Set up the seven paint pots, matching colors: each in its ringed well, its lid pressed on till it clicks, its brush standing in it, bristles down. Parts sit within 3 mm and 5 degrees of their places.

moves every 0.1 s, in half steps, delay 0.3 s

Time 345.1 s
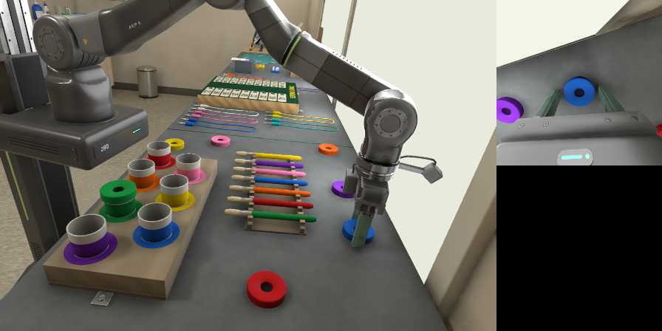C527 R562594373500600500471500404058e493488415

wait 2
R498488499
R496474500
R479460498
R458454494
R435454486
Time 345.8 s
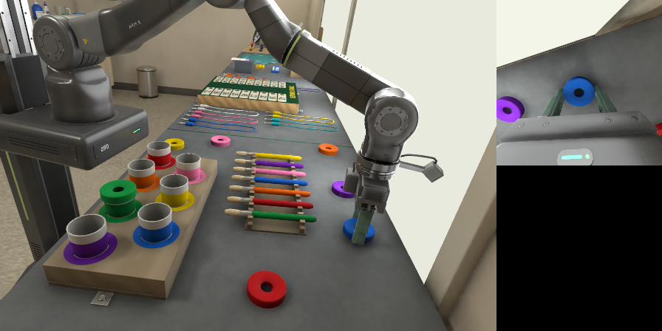C527 R561592372500600500471500404058e492487415

R414460483
R402466481
R399472481
R400476480
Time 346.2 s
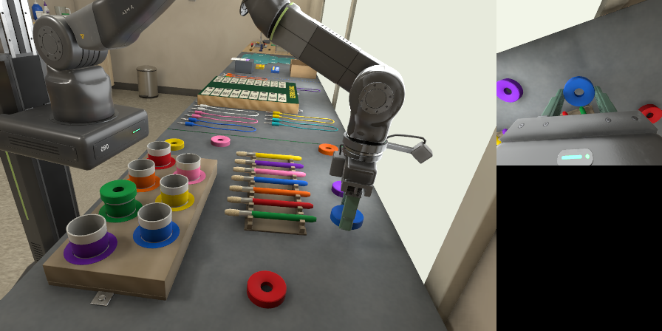C527 R548583370501600500471500404058e484472414

R400478480
R397480481
R397480481
R400480480
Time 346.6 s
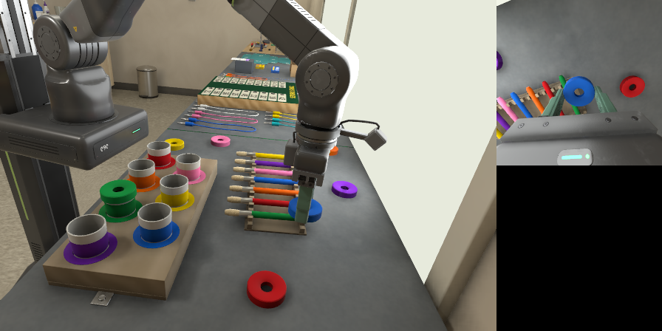C527 R527577365501600500471501404058e473458411

R400480480
R399480481
R399478481
R399480481
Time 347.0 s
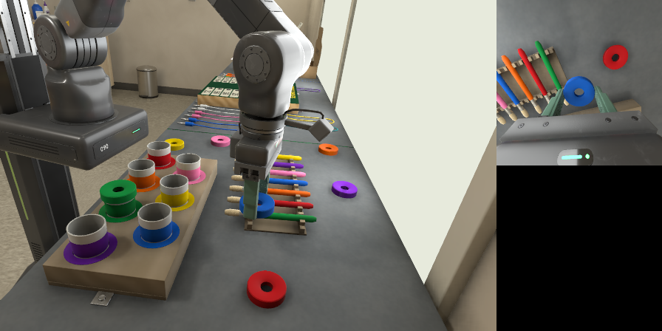C527 R505573360501600500471501404058e461448408

R400484480
R405490482
R420496485
R444502491
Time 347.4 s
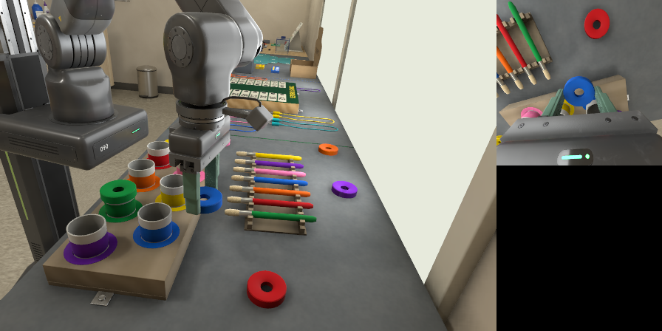C527 R483570356501600500471501404058e449441406

R469506495
R487504500
hold
R499500502
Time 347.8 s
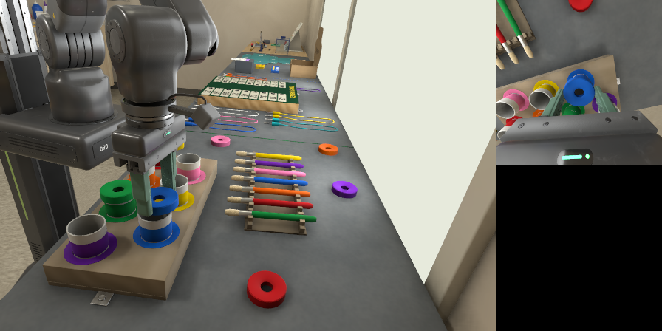C527 R470570353501600500471501404058e443439404

hold
R499498502
hold
hold
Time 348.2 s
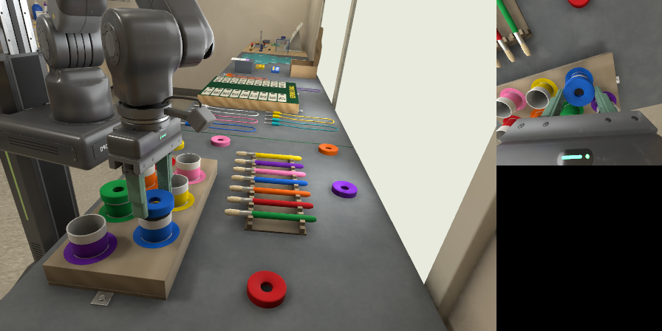C527 R470570353500600500471500404058e443439404

R500498504
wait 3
R499504502
R499512502
R499516502
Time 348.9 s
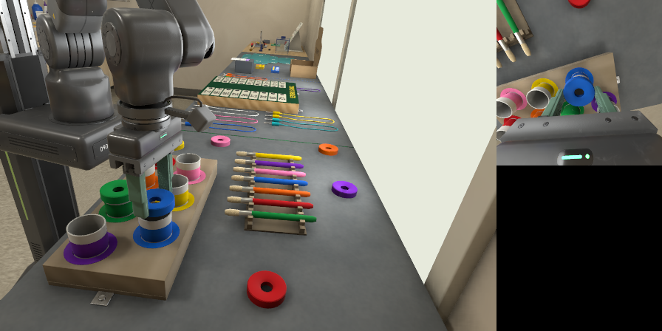C527 R470570353500600500471500404058e443439404

R499516502
R499514502
R498514504
R498520504
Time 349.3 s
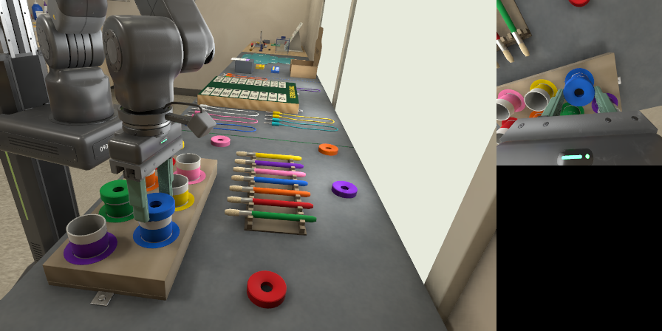C527 R470573353500600500471500404058e444440402

R498524504
R497526505
R497530505
R495530504502500501500
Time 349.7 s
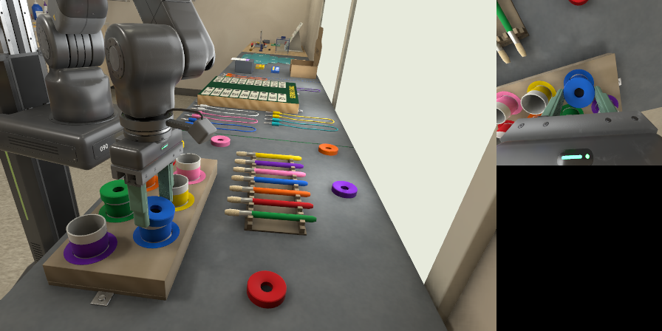C527 R470574353500600499471499404058e445441402

hold
R495518504
R495508504504500502520
R497506505
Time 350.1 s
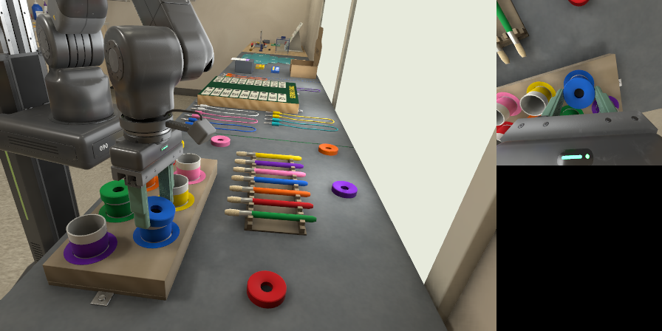C527 R470575353501600498471499404058e445441402

hold
hold
R497498501
R497496501
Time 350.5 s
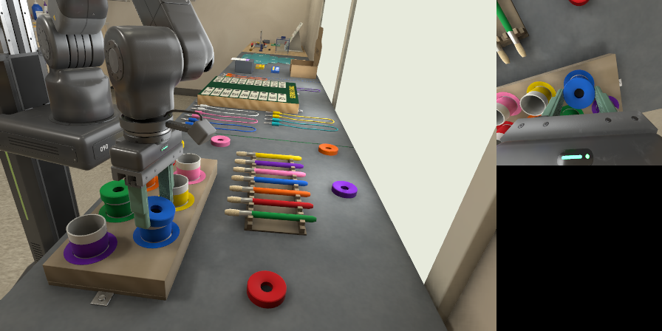C527 R470576353501600500471500404076e446442401

hold
hold
hold
R499490502
